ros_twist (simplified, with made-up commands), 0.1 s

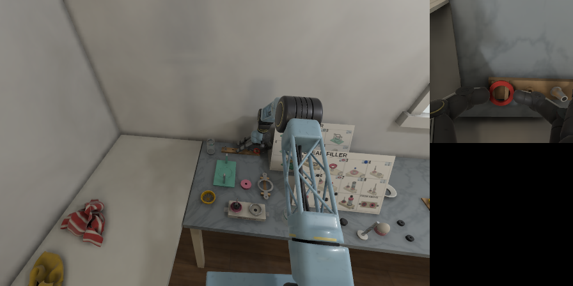R 916 -36 843, 3 3 -100, 10 99 4, 37, tips 0 -31 158, 30 123 159, 0 29 160, -30 123 159. Base. Camera 23 206 1737, 73 2 -68, 3 -100 0

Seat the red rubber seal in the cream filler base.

twist: {linear: {x: -0.001, y: 0.009, z: 0.008}, angular: {x: 0.00, y: 0.00, z: 0.00}}
gripper: {position: 0.033}
thumb: {thumb_x: 0.000, thumb_y: 0.000, thumb_z: 0.000}
index: {index_x: 0.000, index_y: 0.000, index_z: 0.000}
middle: {middle_x: 0.000, middle_y: 0.000, middle_z: 0.000}
ring: {ring_x: 0.000, ring_y: 0.000, ring_z: 0.000}
cmd_vel: {linear: {x: 0.000, y: 0.000}, angular: {z: 0.00}}
